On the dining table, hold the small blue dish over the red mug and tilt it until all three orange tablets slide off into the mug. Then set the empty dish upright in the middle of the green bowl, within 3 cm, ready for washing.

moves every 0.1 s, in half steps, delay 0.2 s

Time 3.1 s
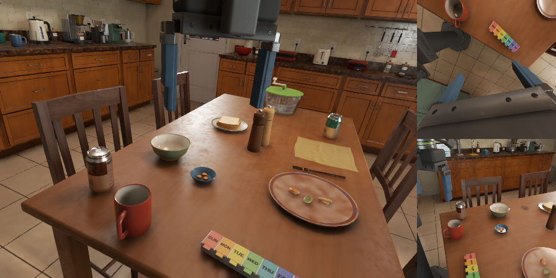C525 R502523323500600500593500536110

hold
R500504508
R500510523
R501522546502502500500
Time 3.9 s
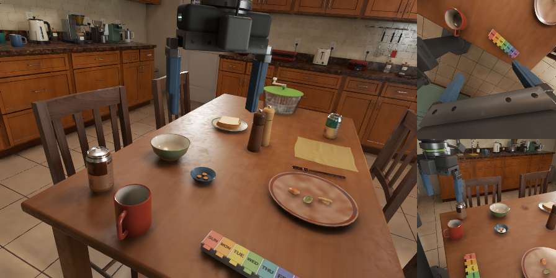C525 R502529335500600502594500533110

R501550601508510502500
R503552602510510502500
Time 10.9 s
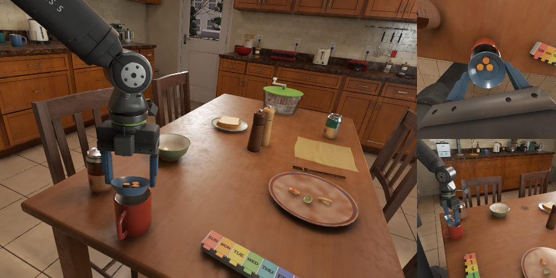C525 R463579356500600497600501501082

R500494484463500499500
R500496485463500501500
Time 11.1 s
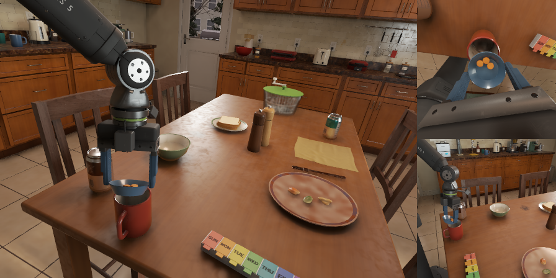C525 R463578353500598481600500501082

R501494490461500500500
R501496494461500498500
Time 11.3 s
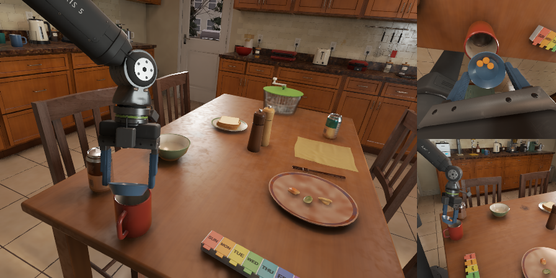C525 R463578352500596471600500501082

R500496498463498499500
R500496502463500499500
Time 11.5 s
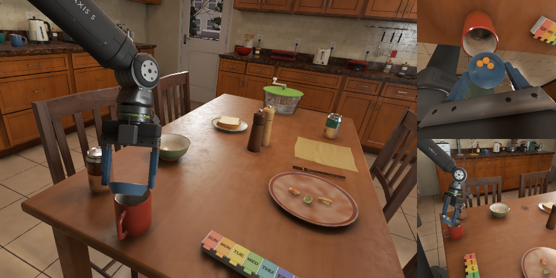C525 R463577351500589455600500501082

R499496506463500499500
R499496510463500501500
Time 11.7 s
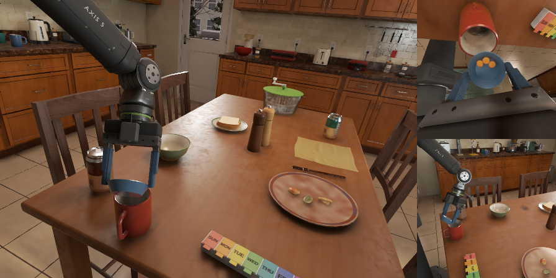C525 R463577351501583444600500502082

R499496512463500501500
R501498513461500500500
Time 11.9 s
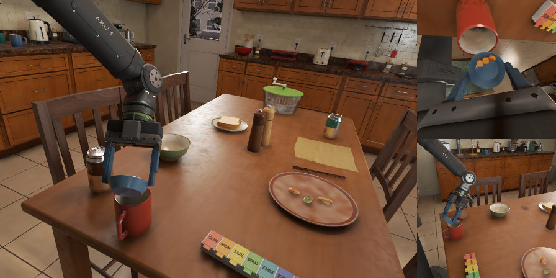C525 R463577351501574433600500502082

R499496512463500499500
R499498512465500499500
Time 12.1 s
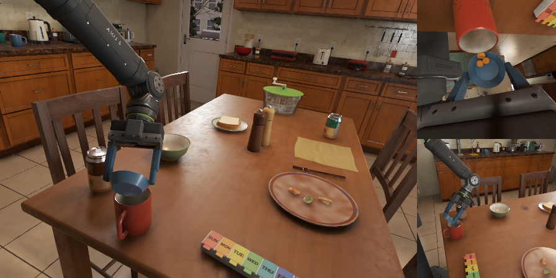C525 R463576353501565424600500502082

R499496510465500499500
R500498508471500501500
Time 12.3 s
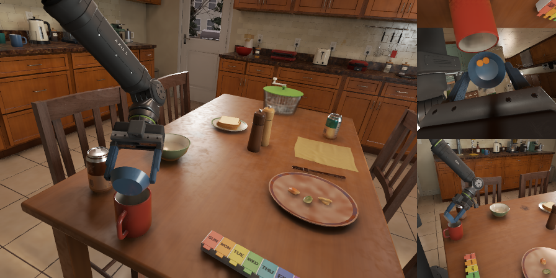C525 R463576354501554416600500502082

R500498508477500500500
R500500506484500500500
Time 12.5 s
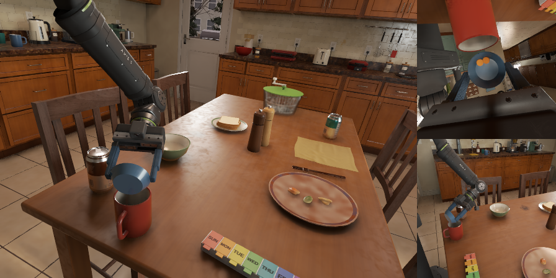C525 R463576355501546411600500502082

R501500504490500499500
hold
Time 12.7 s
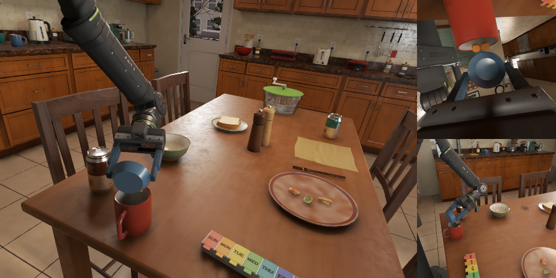C525 R463575356501537407600500501082

hold
hold
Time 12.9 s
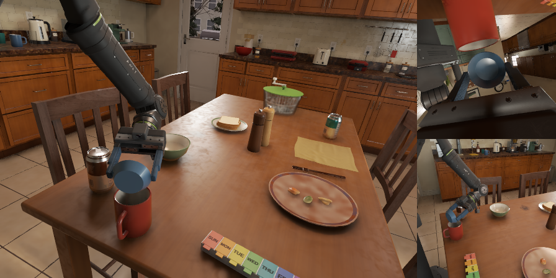C525 R463576356501534406600500502082

R500496506504500499500
R500492515510500501500
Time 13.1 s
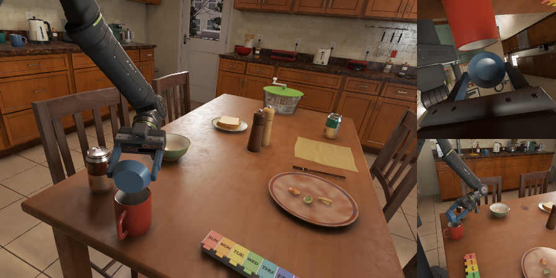C525 R463575356501534406600500502082

R504486534520500501500
R505484553529500501500
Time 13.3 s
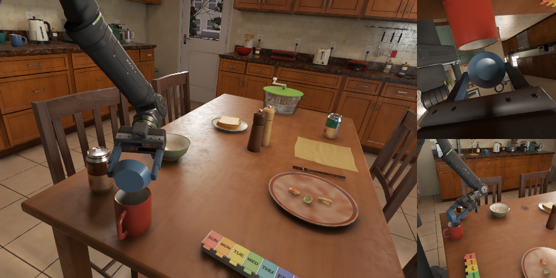C525 R463575357502536407600500502082

R505486576535500501500
R508488589537500499500
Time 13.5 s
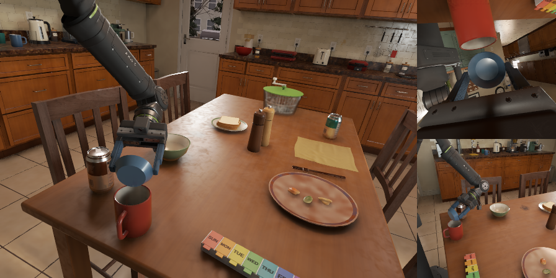C525 R463574360501541409600500502082

R511492604539500500500
R511496610539500502500
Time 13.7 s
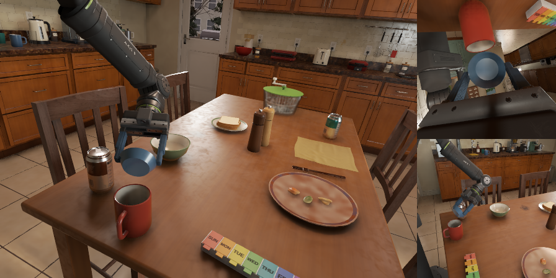C525 R464572370501555416600500502082

R511502618539500502500
R512506615537500501500
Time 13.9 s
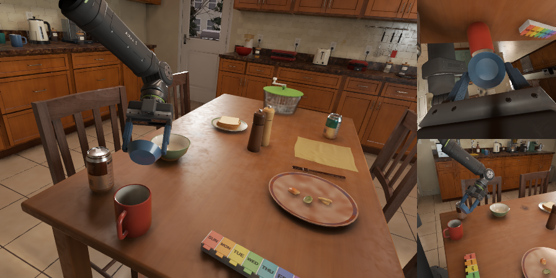C525 R465571380501566425600500502082

R512510616535500501500
R511514618537500499500
